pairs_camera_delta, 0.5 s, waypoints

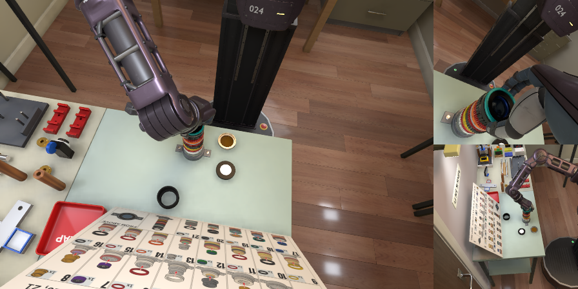R -56 -45 553, -7 45 89, 45 -78 43, 48, tips 13 10 104, 20 70 105, 5 70 105, -8 36 47, -18 35 42. Base. Camera 621, 8 -45 -89

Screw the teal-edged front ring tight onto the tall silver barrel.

position x=+0 y=+0 z=+2 rotation rx=-0.7 ry=+4.7 rz=+9.1 grip=-14 thumb thumb_x=+1 thumb_y=+19 thumb_z=-3 index index_x=-1 index_y=-11 index_z=-1 middle middle_x=+0 middle_y=-8 middle_z=-2 ring ring_x=+0 ring_y=+0 ring_z=+0 little little_x=+0 little_y=+0 little_z=+0
